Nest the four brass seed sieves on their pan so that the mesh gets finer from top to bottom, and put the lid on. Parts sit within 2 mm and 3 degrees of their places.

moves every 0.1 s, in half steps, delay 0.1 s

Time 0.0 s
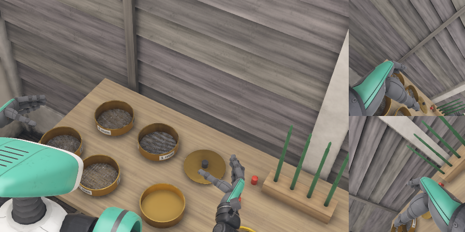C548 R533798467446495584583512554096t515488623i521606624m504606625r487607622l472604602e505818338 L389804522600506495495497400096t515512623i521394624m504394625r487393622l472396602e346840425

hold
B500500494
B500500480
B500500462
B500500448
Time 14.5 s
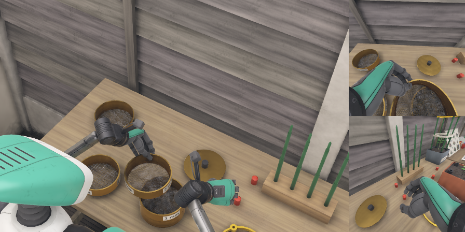C548 R537822466499579561600500501030t515524624i521569625m503569625r487570622l473572610e538789355 L486828494548583472480479404000t516459624i523449624m504448625r488452622l472450610e386828468

L552520470499508498500m501512493r501507496e520486511
L533524481e507490508
L514516492497502499500e500494507
hold
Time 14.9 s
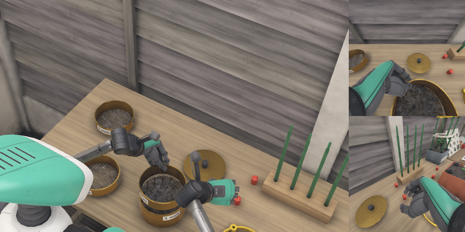C548 R537822466499579561600500501030t515524624i521569625m503569625r487570622l473572610e538789355 L494832489548583470477479405000t515459624i522448624m501449625r487453621l472450610e389825470

hold
hold
hold
hold
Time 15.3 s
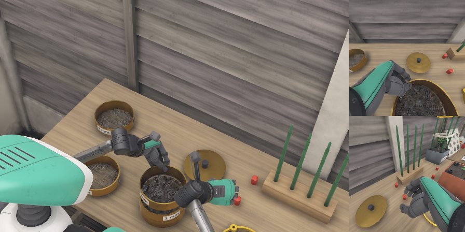C548 R537822466499579561600500501030t515524624i521569625m503569625r487570622l473572610e538789355 L494832489548583470476479405000t515459624i522448624m501449625r487453621l472450610e389825470

L497500499511500496500
L494502497523500491500
L494508497517500493500t505465480m504512493r502505498
L496512498
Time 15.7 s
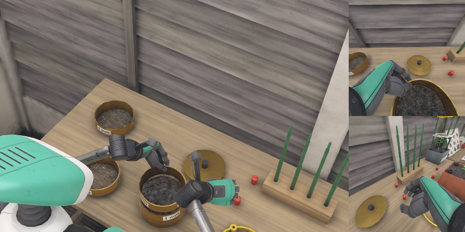C548 R537822466499579561600500501030t515524624i521569625m503569625r487570622l473572610e538789355 L494833489551583479476491403000t515459624i522448624m501449624r487453621l472450610e385827469

L500512496
L500510493
L501512497494500501500
L499514503488500503500
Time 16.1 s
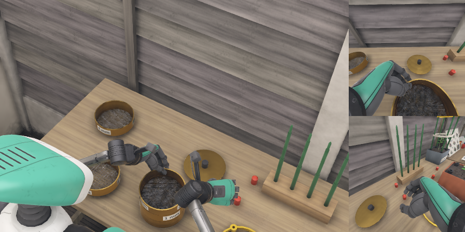C548 R537822466499579561600500501030t515524624i521569625m503569625r487570622l473572610e538789355 L494836489551583478476490404000t515459624i522448624m501449624r488453622l472450610e384828468

L499514505488500500500
L500510504493500500500
L499506503496500500500
L500500500
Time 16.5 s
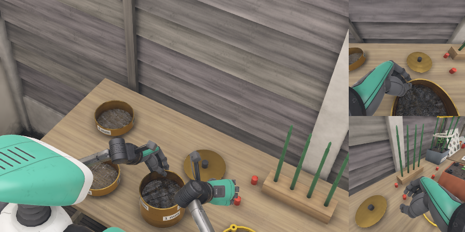C548 R537822466499579561600500501030t515524624i521569625m503569625r487570622l473572610e538789355 L494839489551582474476484404000t515459624i522448624m502449624r488453621l472450610e384828468

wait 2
L500498500500500500500t501481492i498509496m503507496r500503499
Lt501500500i500501500m500501500r500501500
Lt500501500i500499500m499499500r500499500l500499500
L499498498t500501500i501498500m499498500r500498500l500498500
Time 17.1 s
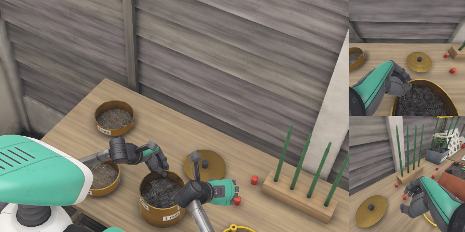C548 R537822466499579561600500501030t515524624i521569625m503569625r487570622l473572610e538789355 L494839489551582474476485404000t515461624i522447625m502449625r487453622l472450610e384828468

L499496498t500501499m499497499r500497500l500497500
L498492501t500502500i500497500m500497500r500496500l500496500
L493474509t500508500i500491500m500490500r500487500l500489500
L484454521t500513501i500485501m500488501r499478502l500484500
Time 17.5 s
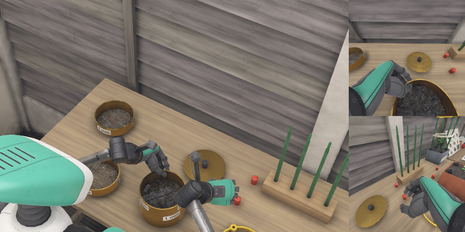C548 R537822466499579561600500501030t515524624i521569625m503569625r487570622l473572610e538789355 L494838489551582473476484404003t515464624i522445625m501445624r488449622l472446609e385828469

L468450544500492500500i499488500m501488500r499485500l500487500
L453456565500484500500i499493500m501492500r500492500l501492500e478482525
L440470579498478501500t500502500i499498500m501496500r501497499l500494500e468484524
L436480584497474499500m502498501l500496500e464490517
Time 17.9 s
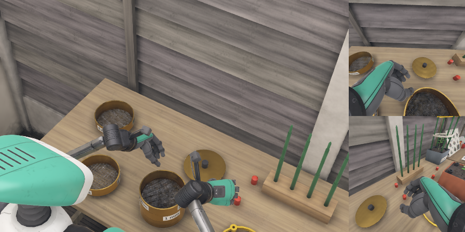C548 R537821466499579561600500501030t515524624i521569625m503569625r487570622l473572610e538789355 L486828500553582478483484403029t515475625i521431625m502432625r487432622l473431610e381824473

L435490587497472499500
L436496589499472498500
L435502590500472500500
L433506588498472501500
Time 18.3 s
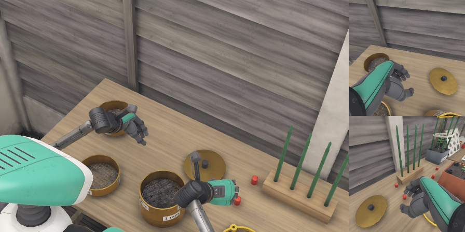C548 R537822466499579561600500501030t515524624i521569625m503569625r487570622l473572610e538789355 L472826520557581487503482402030t515476625i521431625m504431626r488430622l473428610e373823475

L435508587497472499500
L435510587499472498500e475490508
L435512587500472500500e476488510
L436512589500472500500e483488510
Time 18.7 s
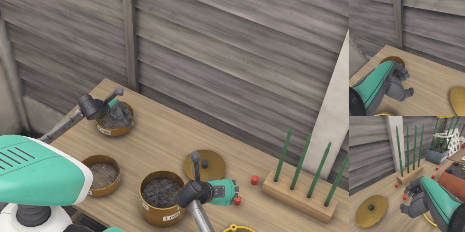C548 R537821466499579561600500501030t515524624i521569625m503569625r487570622l473572610e538789355 L458828539559581498523481405030t515476625i521431625m504431626r488430622l473428610e368821477

L438516588500472500500
L437518586500472500500
L437520586497472499500
L439524585497472499500
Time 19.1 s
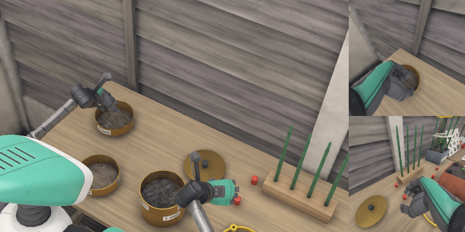C548 R537822466499579561600500501030t515524624i521569625m503569625r487570622l473572610e538789355 L444832558558581509542480411030t515476625i521431625m504431626r488430622l473428610e367819479

L442528578500472500500
L448532570500476500500
L462536550500482500500
L477534532500488500500
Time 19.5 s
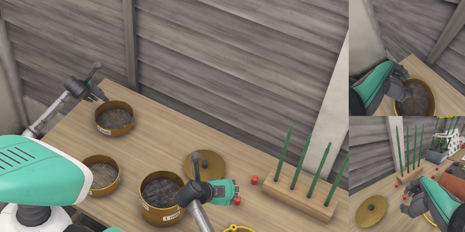C548 R537822466499579561600500501030t515524624i521569625m503569625r487570622l473572610e538789355 L432839574556581518557478421030t515476625i521431625m504431626r488430622l473428610e369817481

L490522515
hold
L500500500
hold
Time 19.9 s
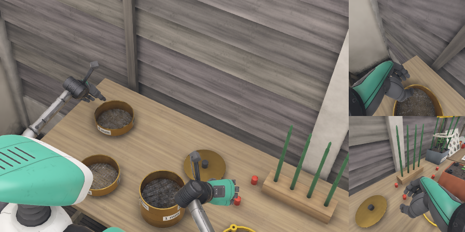C548 R537822466499579561600500501030t515524624i521569625m503569625r487570622l473572610e538789355 L430843578555581520560478423030t515476625i521431625m504431626r488430622l473428610e369817481

L499504498t500496500i500502500m500503500r500503500l500503500
L503524498t500494500i500504500m500506500r500506500l500505500e496502498
L503546498t500494500i500504500
L503554498t500495500i500505500m500506500r500506500l500505500
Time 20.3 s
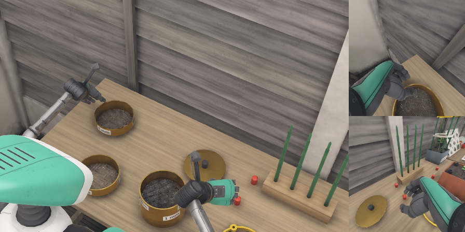C548 R537821466499579561600500501030t515524624i521569625m503569625r487570622l473572610e538789355 L431848577555581520560478423021t515471625i521434625m504436626r488435622l473432610e369818480

L502548499t500495500i500505500m500506500r500506500l500506500
L500536500t500495500i500505500m500506500r500506500l500506500
L500524500t500495500i500505500m500506500r500506500l500506500
L500512500t500495500i500505500m500506500r500506500l500506500
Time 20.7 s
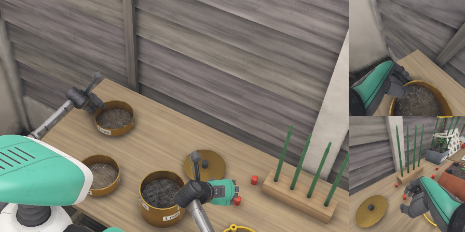C548 R537822466499579561600500501030t515524624i521569625m503569625r487570622l473572610e538789355 L431856577555581520560478423009t515465625i521440625m504442626r488442622l472439610e370819479

Lt500495500i500505500m500506500r500506500l500506500
Lt500495500i500505500m500505500r500506500l500506500
Lt500498500i500505500m500502499
Lt500500499i500505500
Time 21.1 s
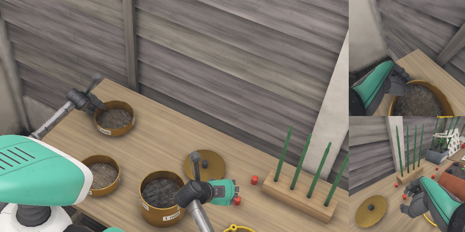C548 R537821466499579561600500501030t515524624i521569625m503569625r487570622l473572610e538789355 L431857577555581520560478423001t515462625i521446626m504447627r488449622l472446610e370820479

L500500500500498500500t501483494i499506497m501506497r500504499l500504499
Lt503469486i499512494m501510496
Lt505460478i499517490m501512494r501506497
L500498500r501507497
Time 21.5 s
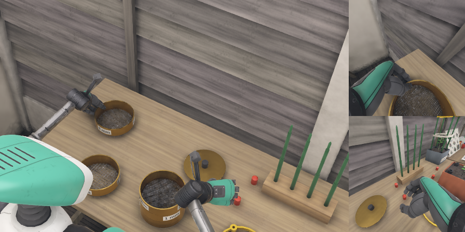C548 R537822466499579561600500501030t515524624i521569625m503569625r487570622l473572610e538789355 L431857577555581521561479423000t515459624i520448625m504447626r487450622l472450609e370820478

L502496499t505463479m501513493
L505484492i501518491
L510468482499504498500t505464480
R499498498 L521452469499510498500
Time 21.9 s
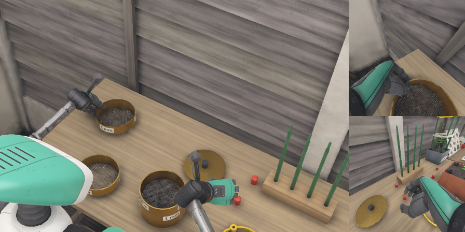C548 R537822466499579561600500501030t515524624i521569625m503569625r487570622l473572610e538789355 L432854576555581520560479423000t515458624i518447625m505447626r487452622l472450609e369820478

L534444455499516498500
L544442441500522500500
L552442430500524500500e489502497
L556444423499526498500e493500500
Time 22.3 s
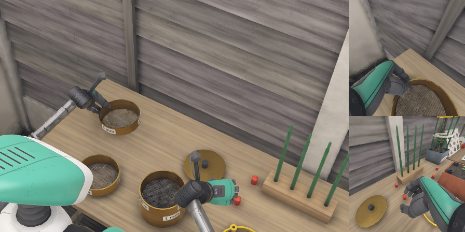C548 R537821466499579561600500501030t515524624i521569625m503569625r487570622l473572610e538789355 L441842564557581513548479415000t515458624i519447625m505447626r487452622l472450609e367821477

L560446421499526498500e502500499
L562448420497526499500e509502499
L561450418497528499500e514500501
L561454418497528499500e519500500
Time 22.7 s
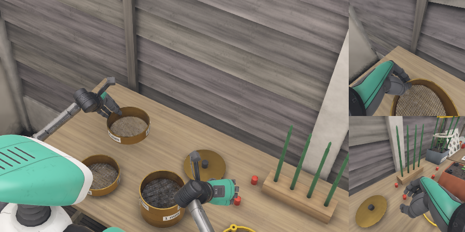C548 R537822466499579561600500501030t515524624i521569625m503569625r487570622l473572610e538789355 L454832546558581502532479407000t515458624i519447625m505447626r487452622l472450609e369821477

L562454417499526498500e524500502
L562458417499524498500e530500503
L561460415497526499500e533498504
L561460415497526499500e538496501
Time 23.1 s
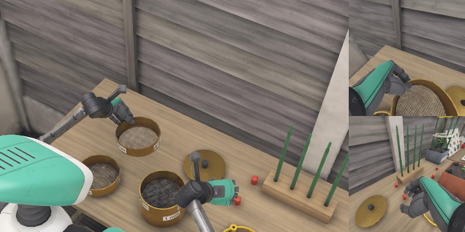C548 R537822466499579561600500501030t515524624i521569625m503569625r487570622l473572610e538789355 L467823528558581491514479403000t515458624i519447625m505447626r487452622l472450609e375821478

L561464415497524499500e541496499
L562468412499524498500e544496500
L562474412498524501500e545496497
L562480412498524501500e548496495
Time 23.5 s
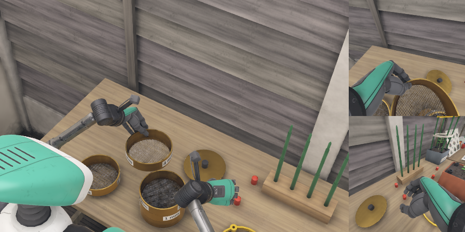C548 R537822466499579561600500501030t515524624i521569625m503569625r487570622l473572610e538789355 L481816509555581481496479402000t515458624i519447625m505447626r487452622l472450609e384820477

L562488412497524499500e545498490
L554508419497522499500e536506486
L546524433499520498500e518504492
L530538457497514499500e501506495
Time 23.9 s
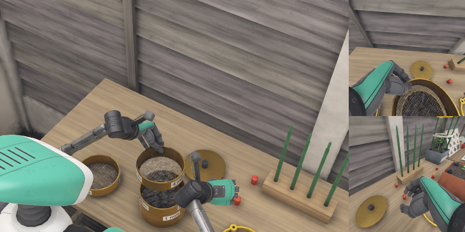C548 R537822466499579561600500501030t515524624i521569625m503569625r487570622l473572610e538789355 L493818492551581472480479404000t515458624i519447625m505447626r487452622l472450609e391820475

L516536479497510499500
L504524495
L500508500m500514492
hold
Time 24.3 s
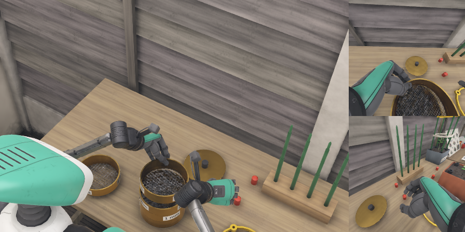C548 R537821466499579561600500501030t515524624i521569625m503569625r487570622l473572610e538789355 L495823489550581469476479405000t515458624i519447625m505447626r487452621l472450609e390822474

hold
Li501519490m502512494
hold
L496494498506500499500
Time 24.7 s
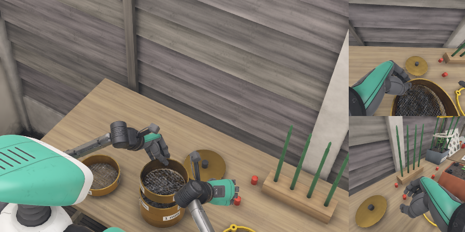C548 R537821466499579561600500501030t515524624i521569625m503569625r487570622l473572610e538789355 L495823489550581469476479405000t515458624i520447624m505447626r487452622l472450609e390822474

L494492497516500495500i499517492m500514492r502506497
L492490495520500495500
L491492496519500496500i498516492
L494502497510500497500t503464480i496514493m503508496
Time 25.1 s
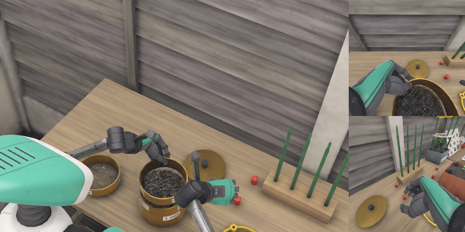C548 R537821466499579561600500501030t515524624i521569625m503569625r487570622l473572610e538789355 L494822489552583481476493403000t516459624i524448625m501449625r488452621l472450609e387822474

L497512499
L500516500
L500514500t503466481i499519491m503511495
L500510496i500521490
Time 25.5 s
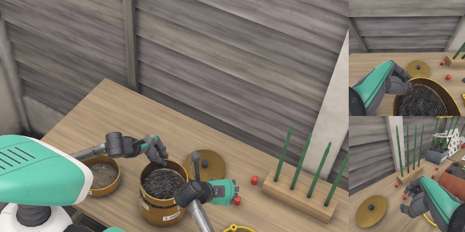C548 R537822466499579561600500501030t515524624i521569625m503569625r487570622l473572610e538789355 L494825489553583482476494403000t516457624i520446625m503447626r488453621l472450609e386824473

L499508494
L500510496496500500500i498518492m501513493
L499512503489500502500
L500514504488500500500
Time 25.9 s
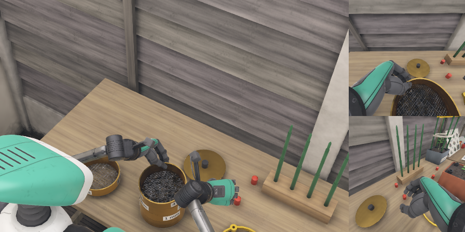C548 R537821466499579561600500501030t515524624i521569625m503569625r487570622l473572610e538789355 L494828489553582479476491403000t516458624i519446625m503447626r488452621l472450609e385825472

L500512504493500500500i500520490
L498506501496500500500
hold
Li499519491m502512494
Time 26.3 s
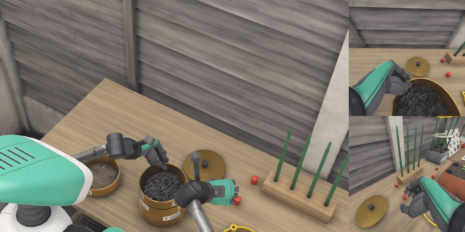C548 R537821466499579561600500501030t515524624i521569625m503569625r487570622l473572610e538789355 L494830489553582477476488404000t516458624i521447625m503448626r488453621l472450609e385825472

hold
hold
L497494499
L496492500
L498494501501500502500i498518491m501513492
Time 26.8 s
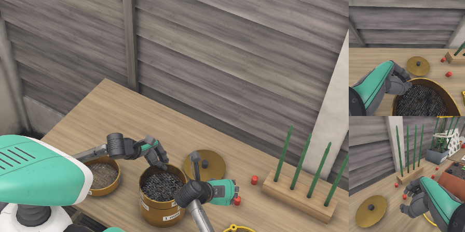C548 R537822466499579561600500501030t515524624i521569625m503569625r487570622l473572610e538789355 L493829489553582477476488404000t516458624i521447625m504448626r488453621l472450609e385825472

L500498500502500503500
L500502500502500503500
Lt500465480i497516492m498516490r501504498
hold
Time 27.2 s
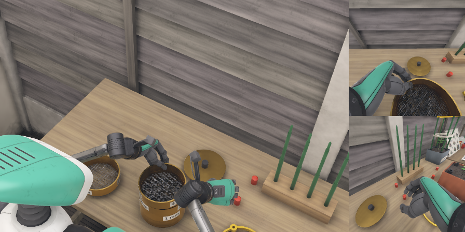C548 R537821466499579561600500501030t515524624i521569625m503569625r487570622l473572610e538789355 L493830489551583478476489404000t517458624i523447625m508447626r488454621l472450609e385825472

hold
L497496499t502465480m500513493
L497494499
L497498499499500503500i497517492m502511495
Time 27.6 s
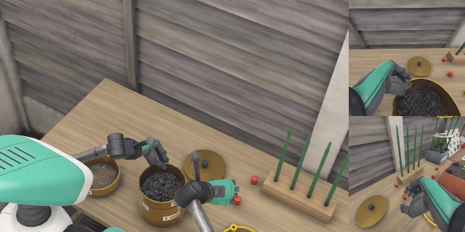C548 R537821466499579561600500501030t515524624i521569625m503569625r487570622l473572610e538789355 L493830489551583478476489403000t517458624i523447625m502449625r488454621l472450609e385825472

L497502499499500505500m503509496
L500502500499500505500
L500502500t501466481i498518491m500513493r500503498
hold
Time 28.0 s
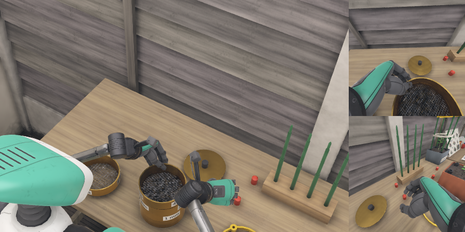C548 R537821466499579561600500501030t515524624i521569625m503569625r487570622l473572610e538789355 L493830489548585478476489404000t517458624i522446625m504448625r488454621l472450609e386824473

hold
Li502521489m503509495
Li502522489r501503499
L500502500500500500500t502473487i502518492m503507497r501502499
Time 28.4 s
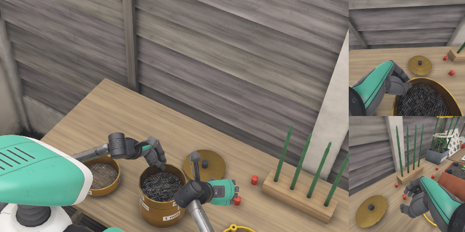C548 R537821466499579561600500501030t515524624i521569625m503569625r487570622l473572610e538789355 L493830489548585478476489403000t515458624i518446625m502449625r487454620l472450609e386824473

Lt500490496i499506497m501502499r500501500
Lt498500500i495499500m499499500r500499500l500499500
L500498500t498501500i494498500m499498500r500498500l500498500
Lt498501500i497498500m499498500r500497500l500497500
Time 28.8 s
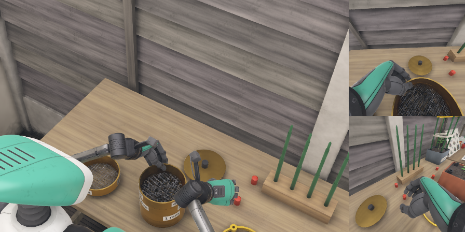C548 R537821466499579561600500501030t515524624i521569625m503569625r487570622l473572610e538789355 L493830489548585479476489403000t516460625i519445625m502448625r487454620l472450609e386824473

L500498500t499501499i499497500m499497500r500497500l500497500
L500494500t499505499i499494500m499493500r499492500l500494500
L492472502t499512499i501488500m500488500r500487501l500486500e503488512
L482452508t500516499i502486500m501487500r500483501l499487501e500482519
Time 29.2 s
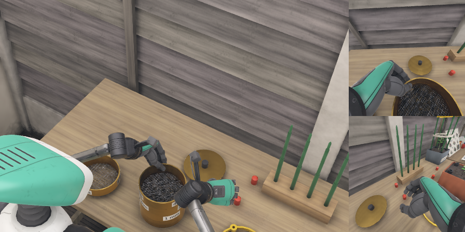C548 R537822466499579561600500501030t515524624i521569625m503569625r487570622l473572610e538789355 L493829489548585478476489403006t515463624i517441625m501443625r487448620l472444609e386823474

L456450519498496501500t500511500i503491500m502490500e480486517
L431462529497492499500t500505501i503497501m502495501r500491500l500492500e456494512
L413484537496488500500m502498500
L404502543496486500500i501501500r500497500
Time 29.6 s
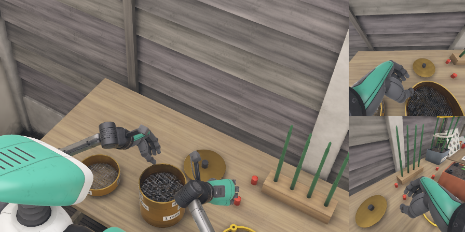C548 R537821466499579561600500501030t515524624i521569625m503569625r487570622l473572610e538789355 L482820494549585479480488403030t515476624i520430625m503431625r487432621l472431609e378822476

L403516544495486499500m501500500
L404526543495486499500
L408530540496486500500
L408534540496486500500
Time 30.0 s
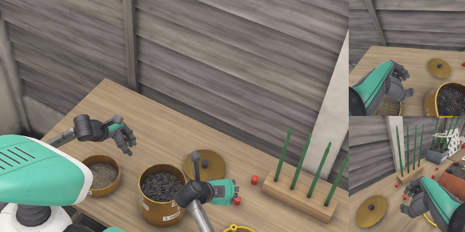C548 R537821466499579561600500501030t515524624i521569625m503569625r487570622l473572610e538789355 L461824503552583482491484402030t515476625i521431625m504431625r487430621l472428609e358823473

L409540539493486500500e409488472
L412546540493486500500
L422548537496486500500
L434550530497486499500
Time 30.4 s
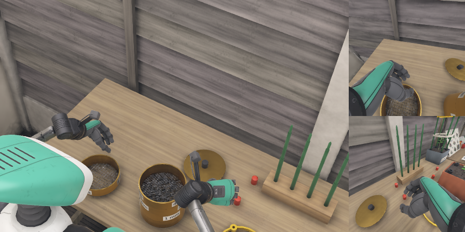C548 R537821466499579561600500501030t515524624i521569625m503569625r487570622l473572610e538789355 L442833512554582484501480402030t515476625i521431625m504431625r487430621l472428609e340821466

L452548521498490501500
L470544513498494501500
L487526505
hold
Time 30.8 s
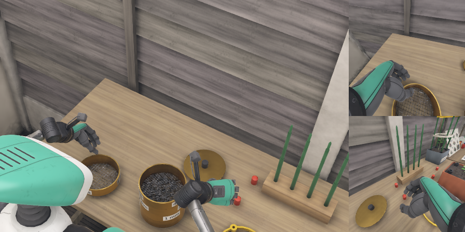C548 R537821466499579561600500501030t515524624i521569625m503569625r487570622l473572610e538789355 L433843516555582486507478403030t515476625i521431625m504431625r487430621l472428609e334820460

hold
hold
hold
L499522503t500496500i500502500m500503500r500502500l501503500
L500546504t500494500i500504500m500505500r500504500l501505500
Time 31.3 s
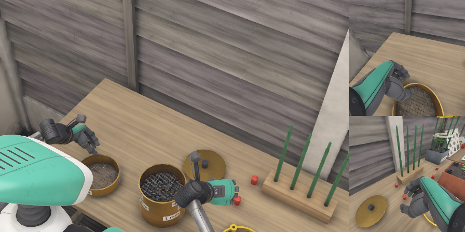C548 R537821466499579561600500501030t515524624i521569625m503569625r487570622l473572610e538789355 L433843516555582486507479403030t515476625i521431625m504431625r487430621l472428609e334820460

L499554503m500505500l500505500
L498548501t500495500i500504500m500505500r500504500l500505500
L498536501t500495500i500504500m500505500r500504500l500505500
L500522500t500495500i500504500m500505500r500504500l500505500
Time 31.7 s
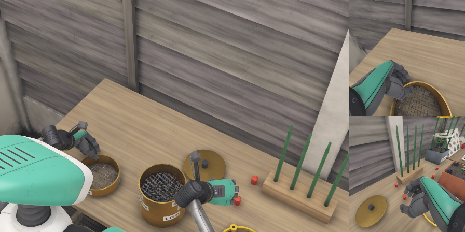C548 R537821466499579561600500501030t515524624i521569625m503569625r487570622l473572610e538789355 L432854517555582486507478403018t515469625i521435625m504437625r487435621l472434609e334823457

L500510500t500495500i501504500m500505500r500504500l500505500
Lt500495500i501504500m500505500r500504500l500505500
Lt500495500i500504500m500505500r500504500l500505500
Lt500495500i500504500m500506500r500504500l500505500
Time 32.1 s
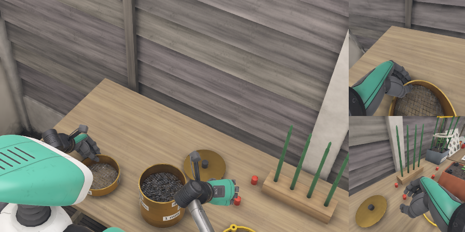C548 R537821466499579561600500501030t515524624i521569625m503569625r487570622l473572610e538789355 L432856517555582486507478403007t515464625i521440625m504443626r487440621l472441609e334823456

Lt500500499i500505500m500506500r500504500l500505500
Li500505500m500502499r500504500l500504500
Lt500501499i500505500m500500499r500504500
Lt500498500i500503500m500502499r500505500l500503500
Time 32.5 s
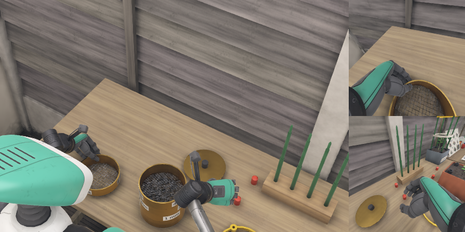C548 R537821466499579561600500501030t515524624i521569625m503569625r487570622l473572610e538789355 L432856517555582486507478403002t515464624i521446625m504447626r487445621l472446609e334823456

Lt502484495i499506497m500506498r500507500l500504500
L502496499t504470487i499512493m500510496
L502480499t505462479i498518490m501512494
L502458499t505464480m501513493r501505498
